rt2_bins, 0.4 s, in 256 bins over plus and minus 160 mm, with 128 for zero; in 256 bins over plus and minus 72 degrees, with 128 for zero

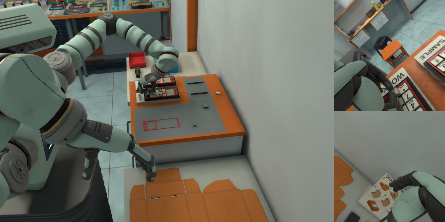R 364 -375 1307, 0 0 -100, 100 0 0, 81, tips 13 -10 103, 18 89 104, 3 90 105. L 360 387 953, -1 9 -100, 99 14 0, 2, tips 15 -27 91, 16 -47 93, 6 -37 58. Base. Camera 447 -695 1666, 0 80 -60, 100 -2 -4

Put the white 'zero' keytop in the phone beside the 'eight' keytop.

0 128 128 128 128 128 128 0 128 128 128 128 128 128 128 128 128 128 128 125 128 128 128 255 128 128 128 128 128 128 128 128 128 128 128 128
